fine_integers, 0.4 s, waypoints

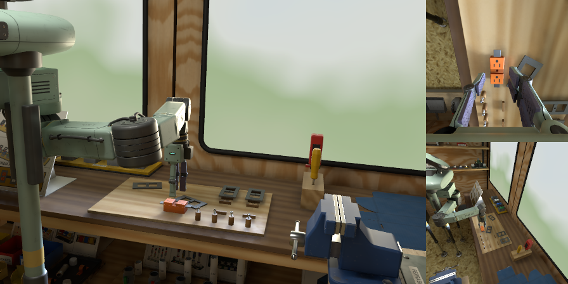R 540 -222 84, 0 0 -100, 95 30 0, 47. Base. Camera -422 -911 529, 84 49 -24, 52 -86 4
53996,-22203,8378,-18592,-25290,65,4747,0,0,0

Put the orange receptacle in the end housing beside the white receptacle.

53987,-22251,5101,-18764,-25301,2,4746,-9,5,-1
